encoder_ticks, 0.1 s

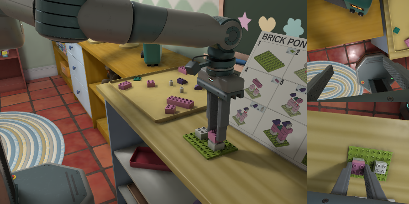R joints 73 75 -85 75 -91 78 0, 539 -682 53, 0 0 -100, 1 100 0, 30. L joints 107 43 -85 120 -71 98 -101, 489 183 317, 0 0 -100, 0 -100 0, 128. Torso joints 667. Base. Camera 133 -1222 442, 36 84 -41, 91 -41 -5
2882,2902,1080,2897,1012,2933,2049,30,3260,2532,1082,3413,1238,3160,902,128,667,0,0,2048

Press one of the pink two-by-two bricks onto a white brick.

2876,2901,1078,2894,1010,2925,2048,0,3260,2532,1082,3413,1238,3160,902,128,667,0,0,2048
